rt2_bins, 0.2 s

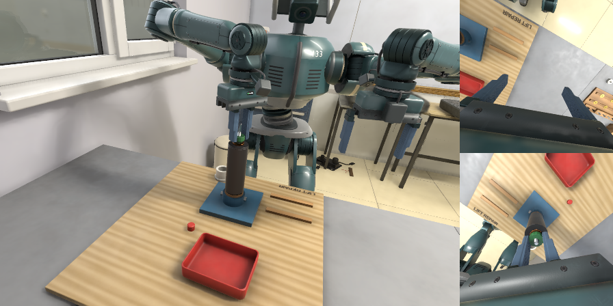R 476 -160 219, 0 -1 -100, 66 -75 0, 25. L 511 132 230, 0 0 -100, 0 100 0, 110. Base. Camera 1045 -143 456, -89 -6 -45, -10 99 7

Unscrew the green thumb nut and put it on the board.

0 128 128 128 129 129 213 255 128 128 128 128 128 128 0 128 128 128
